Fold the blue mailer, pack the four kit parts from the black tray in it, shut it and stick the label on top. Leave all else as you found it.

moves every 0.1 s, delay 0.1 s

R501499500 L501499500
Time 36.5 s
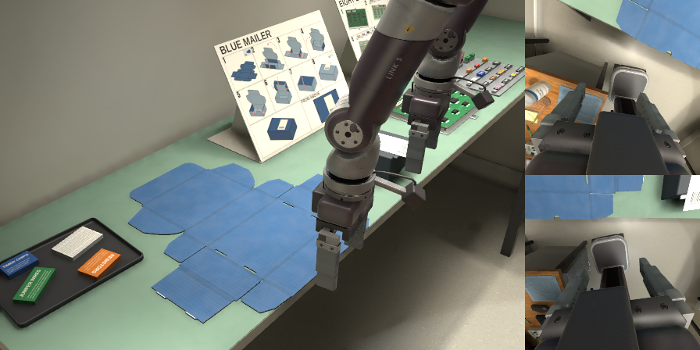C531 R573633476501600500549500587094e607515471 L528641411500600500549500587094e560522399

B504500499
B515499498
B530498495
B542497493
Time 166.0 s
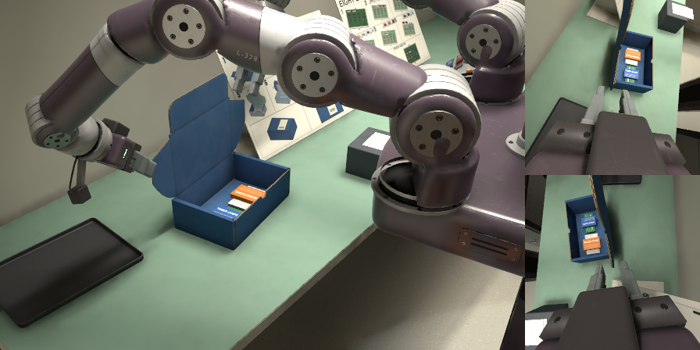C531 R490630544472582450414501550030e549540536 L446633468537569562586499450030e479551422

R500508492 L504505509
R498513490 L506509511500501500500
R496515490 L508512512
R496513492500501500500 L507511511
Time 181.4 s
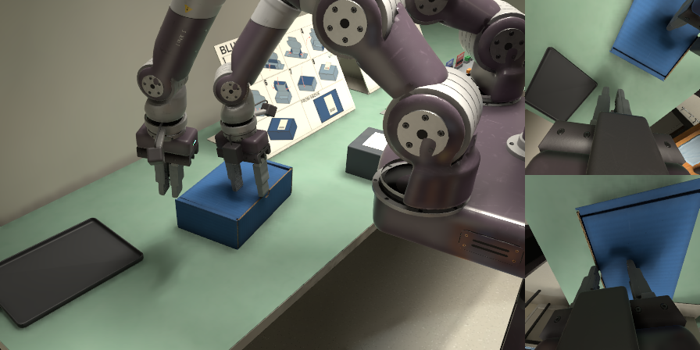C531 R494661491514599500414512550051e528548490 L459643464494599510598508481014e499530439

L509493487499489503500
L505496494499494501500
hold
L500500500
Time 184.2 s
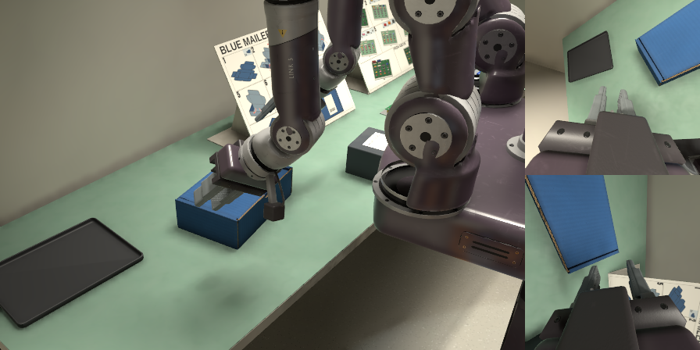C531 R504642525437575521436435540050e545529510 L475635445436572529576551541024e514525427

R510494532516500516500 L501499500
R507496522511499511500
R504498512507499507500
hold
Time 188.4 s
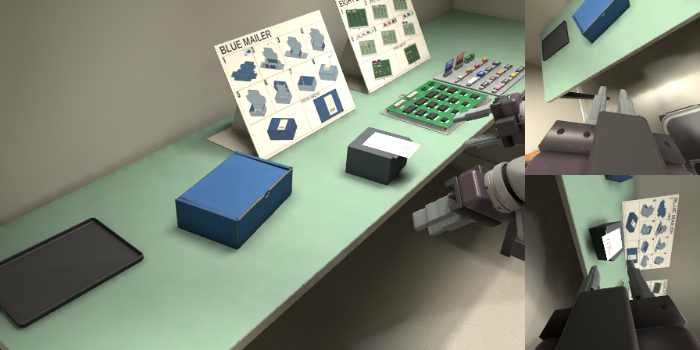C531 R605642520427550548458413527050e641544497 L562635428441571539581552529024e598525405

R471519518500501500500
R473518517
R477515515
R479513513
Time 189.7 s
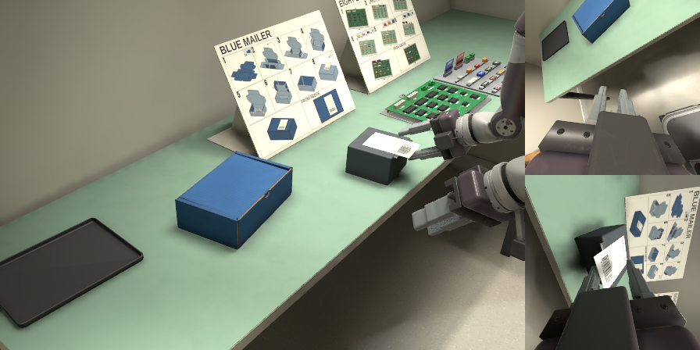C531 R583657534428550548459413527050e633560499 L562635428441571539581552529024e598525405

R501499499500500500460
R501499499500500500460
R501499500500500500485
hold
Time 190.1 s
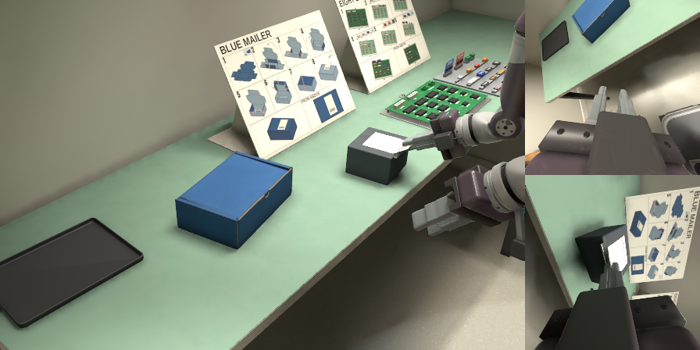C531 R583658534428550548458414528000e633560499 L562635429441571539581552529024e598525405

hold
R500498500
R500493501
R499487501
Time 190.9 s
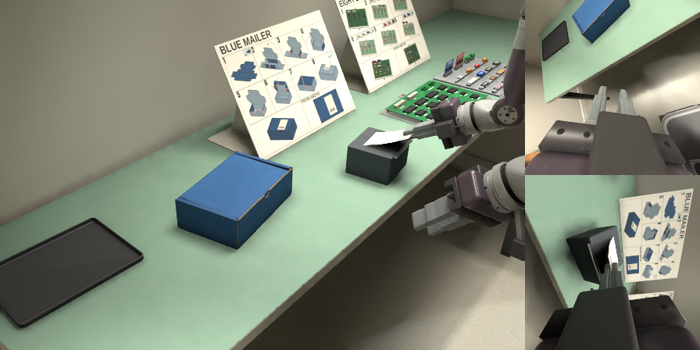C531 R582650534428550548458413527000e635554498 L562635429441571539581552529024e598525405

R501480499
R504480496
R509481485500501500500
R514483472500502500500
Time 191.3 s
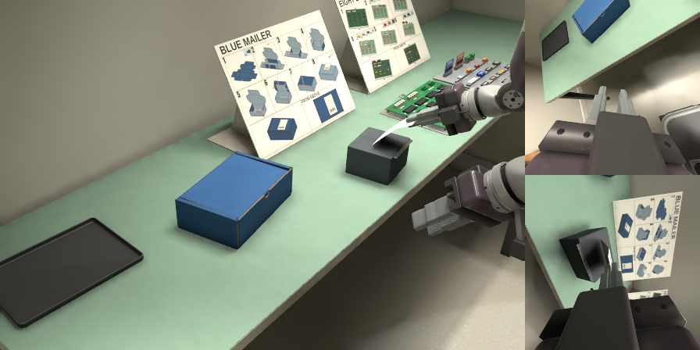C531 R583642533428550548458413528000e637546496 L562635429441571539581552529024e598525405

R518485463500503501500
R520488458500504501500
R521489456500504500500
R520490457500503500500
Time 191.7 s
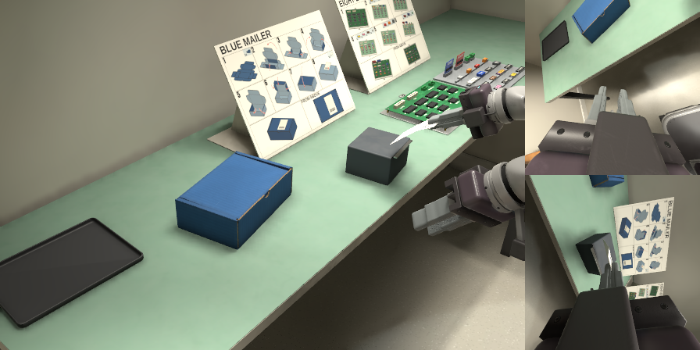C531 R591635516430550552460413530000e636538485 L562635428441571538581552529024e598525405

R520490457500504500500
R520490459500504500500
R516492467
R511495478500502500500
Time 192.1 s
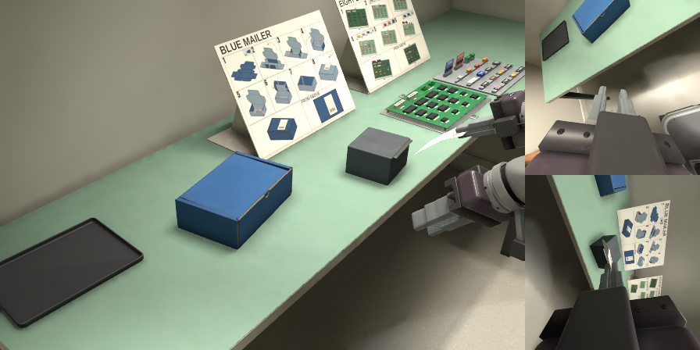C531 R599631498433550555461413532000e635533468 L562635428441571538581552529024e598525405

R506497490
R502499497
hold
hold
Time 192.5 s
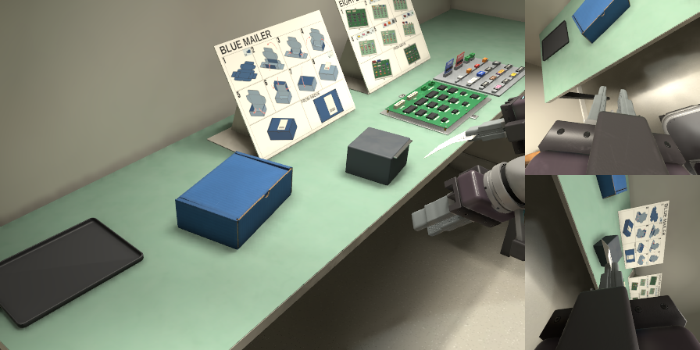C531 R601630494434550556462413532000e635532462 L562635428441571539581552529024e598525405

hold
B501500500
B506501502
B515504505
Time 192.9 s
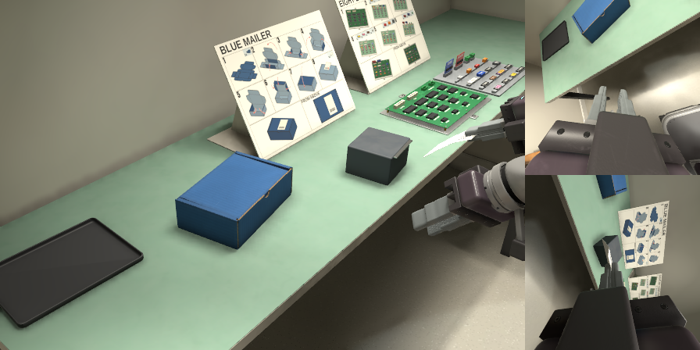C531 R601630494434550556462413532000e634532462 L562635428441571539581552529024e598525405

B526507508
B536509511
B545511514
B551513517
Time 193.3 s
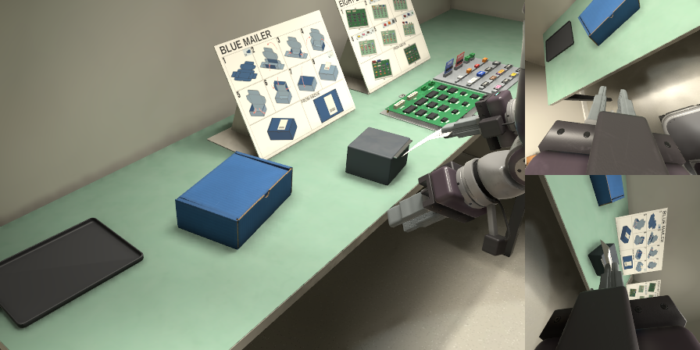C531 R587630498432550554461413531000e623532466 L550635431440571537580552531024e588525408

B557515519
B560516520
B562517520
B563517520
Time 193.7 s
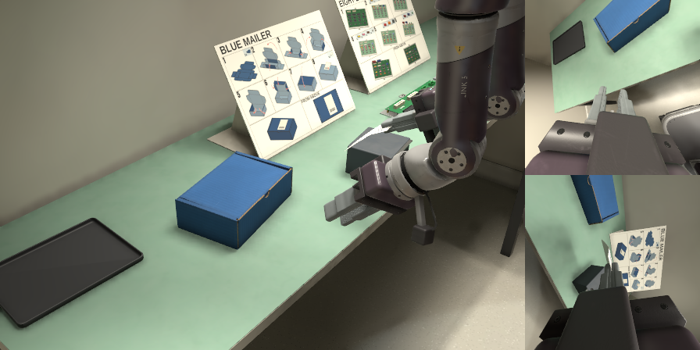C531 R558630504429550550459413529000e598532473 L525635435438571533578552536024e565525414

B560515519
B556514518
B552513517
B544511514
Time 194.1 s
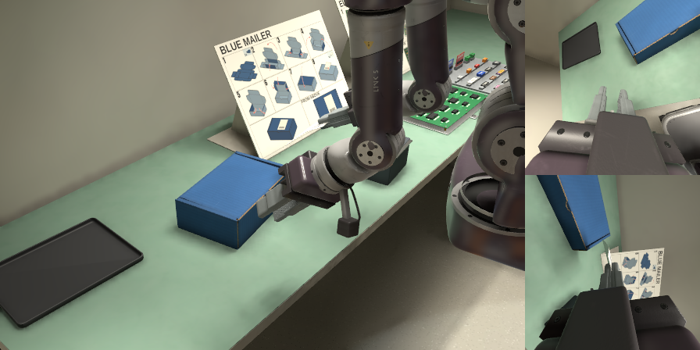C531 R527630508427550546457413526000e569532480 L498635437436571530576551540024e540525419

B535509512
B526507509
B515504505
hold
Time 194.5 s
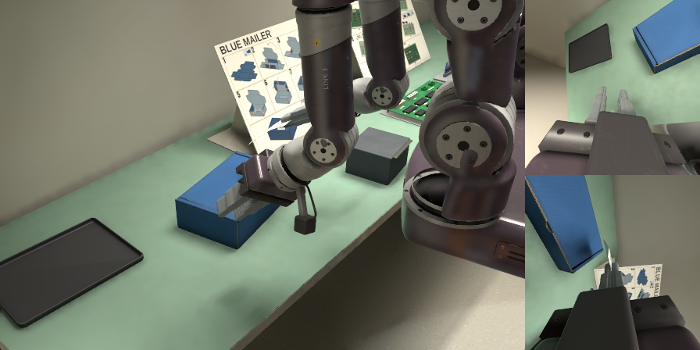C531 R511630510425550544456413525000e551532483 L484636438435571528574551543024e525525421

hold
hold
hold
hold
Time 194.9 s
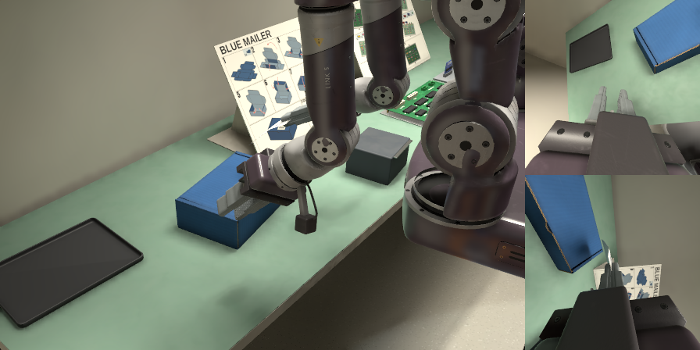C531 R512630509425550544457413525000e550532483 L485635437435571528574552543024e524525421

hold
hold
hold
R493502497 L501501508501503497500
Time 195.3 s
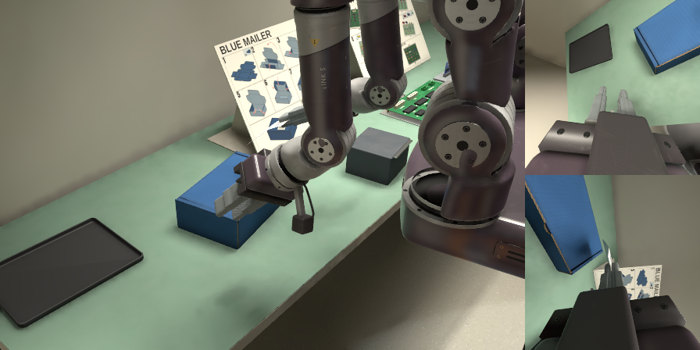C531 R511630510425550544457413525000e550532483 L484635438435571527574552543024e524525421

R482507495 L498504519503507493500
R470512492 L496507530506512489500
R461515489 L495508538508515486500
R462517487 L495508540508517485500
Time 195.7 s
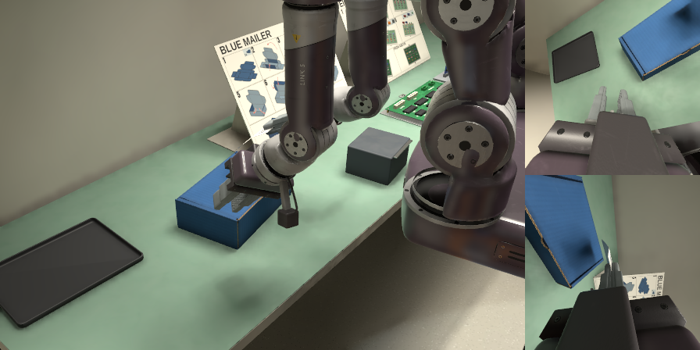C531 R501634507425550544457413525000e547535482 L483638448449576540585539535024e522525421

R470517487 L496508541508518484500
R488516489 L497508542508518484500
R506515491 L498508542507518485500
R513515493 L500509544506520487500
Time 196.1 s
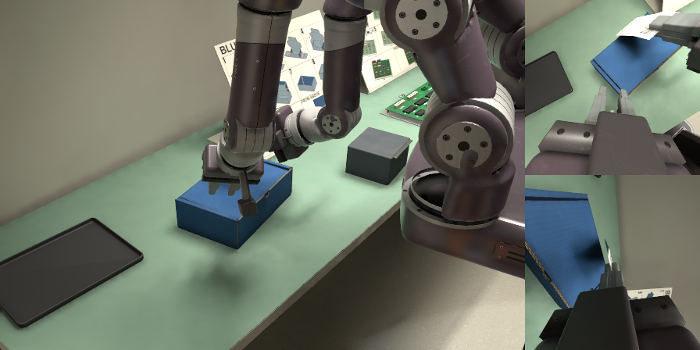C531 R491642502425550544457413525000e542543477 L480642467480579558598515514024e512529425

R514516494 L502510547504522489500
R512517494 L506511549501523493500
R510518495 L508512550498523497500
R508517496 L509512550497524500500
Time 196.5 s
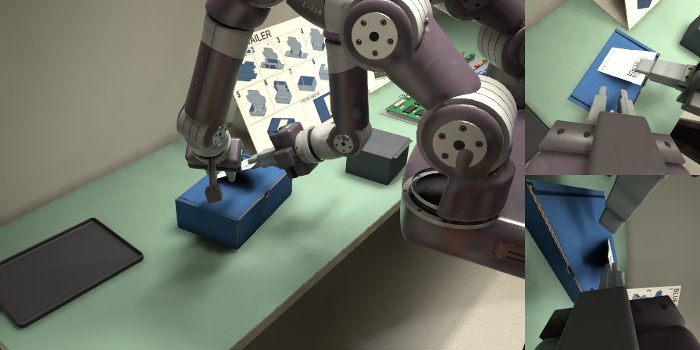C531 R496650499425550544457413525000e540550473 L481647487511578562598501481024e503539434

R507516497 L510512548497523501500
R506514498 L509509538497519501500
R504511499 L506507526498513501500
R502505499 L503506513500506501500
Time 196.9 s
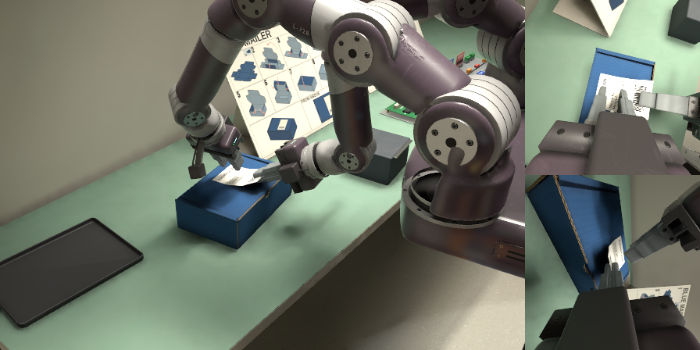C531 R498657498425550544457413525000e538558471 L484652506528581551588500452024e503550448

L502507504
L502509500
L502512500
L501511500500500500500
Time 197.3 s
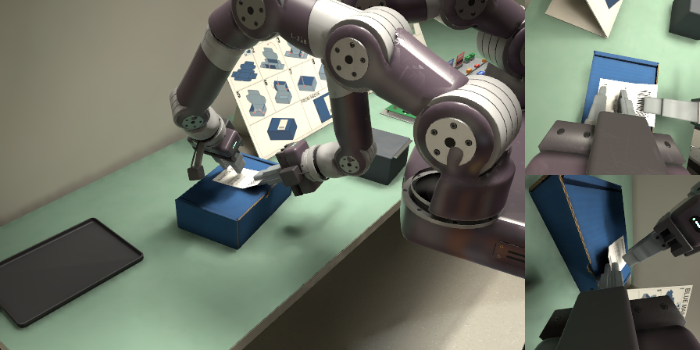C531 R498658498425550544457413525000e538560471 L485656508530581551586500449024e503555451

L500508500
hold
L501504499
hold
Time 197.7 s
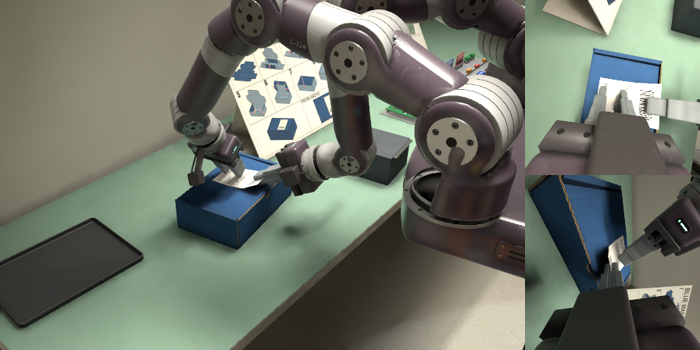C531 R498658498425550544457413525000e538560471 L485658508530581551586500449024e502558451

hold
R501499500499500500512
hold
hold
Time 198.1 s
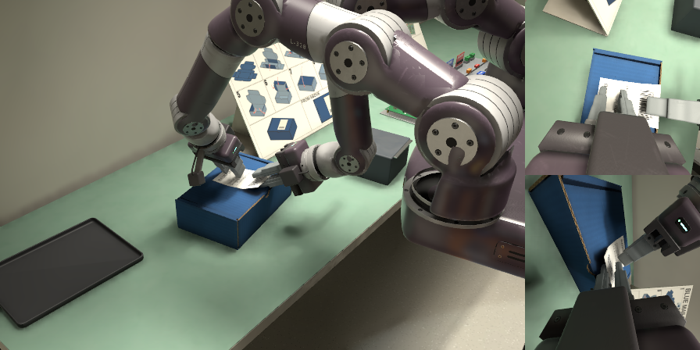C531 R498658498425550543457413525012e538560471 L485658508530581551586500449023e502558451

hold
R503498498
R508497496499500498500
R514494497498500495500
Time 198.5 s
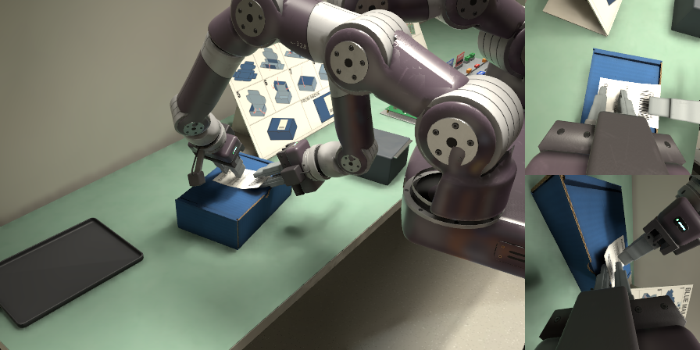C531 R499657498425551543456414525012e538559471 L485658508530581551586501449023e502558451

R520491501496500493500
R522488511495500493500 L502500499
R522485526496500493500 L503494498
R522483535496500493500 L511490494
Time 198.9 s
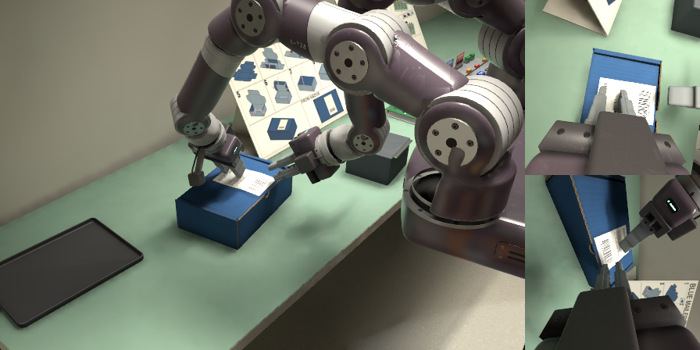C531 R508653500431560540448420530012e540551473 L485658507530581551586500449024e502558451

R523482538496500493500 L523491488
R524481537497500493500 L525497486
R523482535497501493500 L516506491
R519485531497501494500 L508510495
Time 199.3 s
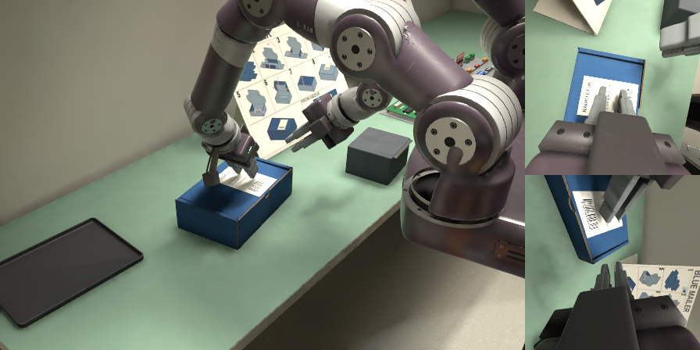C531 R517645516438570536440428535012e547538493 L493656503529581551586500450024e505551450

R513490522498500495500 L503509498
R507494512499500497500 L501505499
R504497505 L501504499
hold
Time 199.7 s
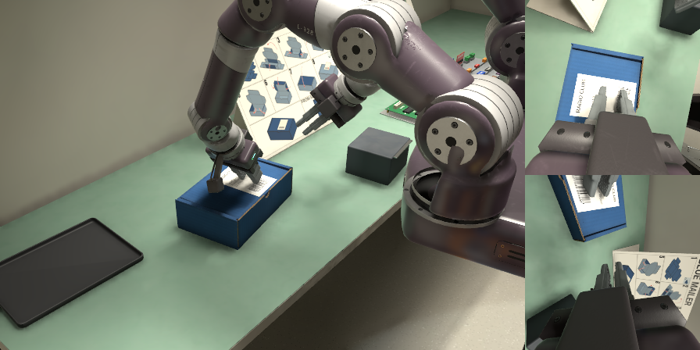C531 R522641525442574534436433537012e555529504 L494658502529581551586501449023e504552451

hold
R499500499
hold
hold
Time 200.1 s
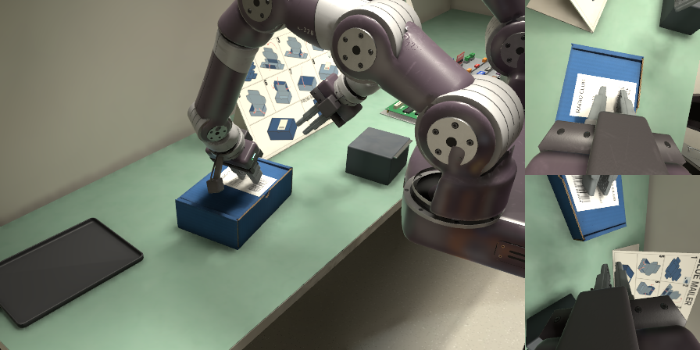C531 R522642525442574534436433537012e555529505 L494658502529581551586501449023e504552450

hold
R500499500500500500540 L501494499499500499527
R501499500500500500540 L500484497
R501499499500500500537 L496475485500497501500
L493472469500493502500
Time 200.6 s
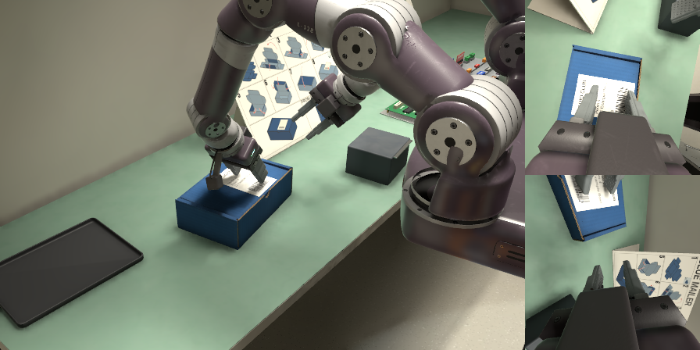C531 R522642525442574534436433537053e555529505 L493655502530581551586500449050e505550450

L490475459499490502500
L487479454499489502500
L486482453499489502500
L486483453499489502500
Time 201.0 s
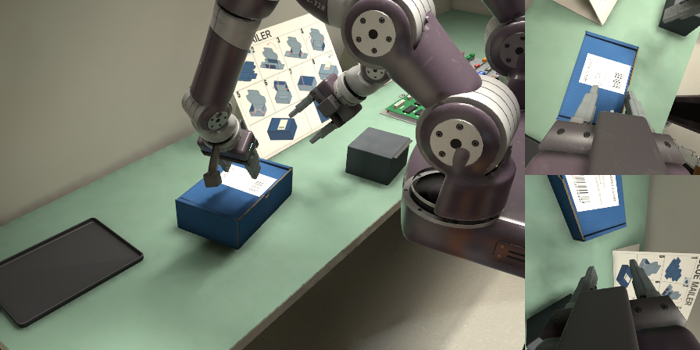C531 R522642524442574534436433537060e555529505 L489645486520582554592503462050e506537438

R501499500 L486483453499489502500
L488484455499489502500
L491487464499491502500
L494491475499494501500
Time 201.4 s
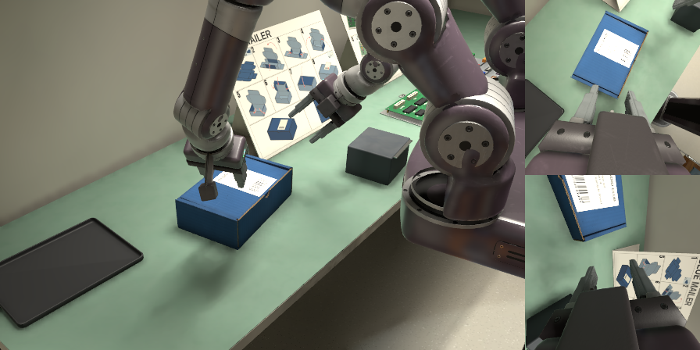C531 R522641525442574534436433537060e555529505 L482638466508583556597506478050e507528423

L497495488
L499498497
hold
hold
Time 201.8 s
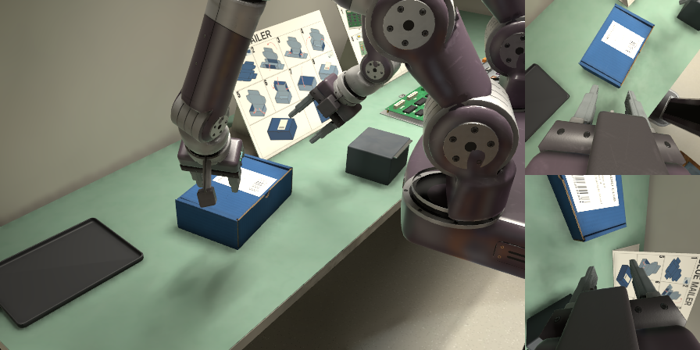C531 R522641524442574534436433537060e555529505 L480635459504583555598506483050e508525419

hold
hold
hold
hold
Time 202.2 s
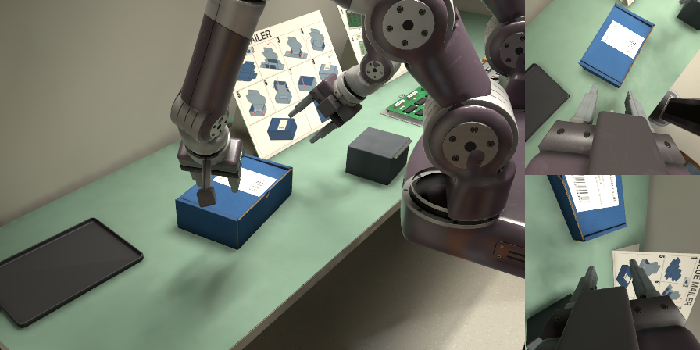C531 R522641524442574534436433537060e555529505 L480635459504583555598506483050e508525419

hold
hold
hold
hold
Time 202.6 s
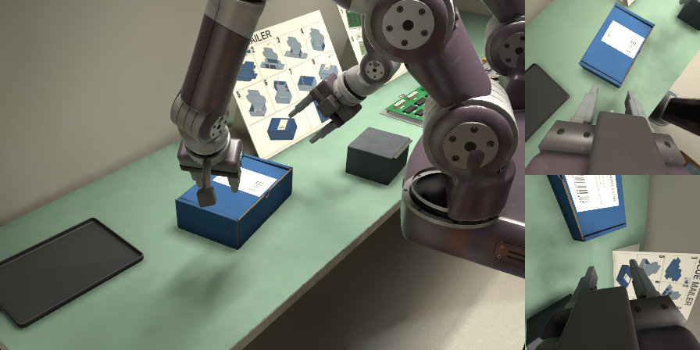C531 R522641525442574534436433537060e555529505 L480635459504583555598506483050e508525419

done
